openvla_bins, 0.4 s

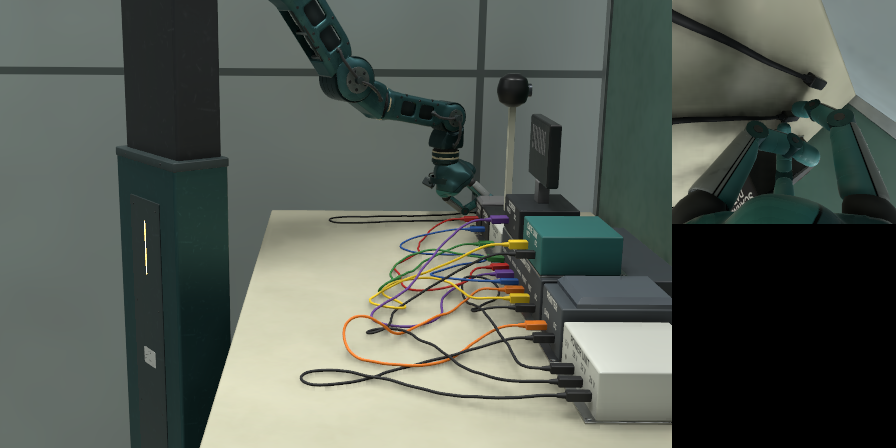R 330 -17 2129, 64 72 27, 76 -65 -5, 29, tips 0 29 106, 17 10 153, -17 10 153. Base. Camera 480, 1 -97 -23

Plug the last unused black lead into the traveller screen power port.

128 128 128 128 128 128 11 128 128 128 115 120 120 141 120 121 128 128 128
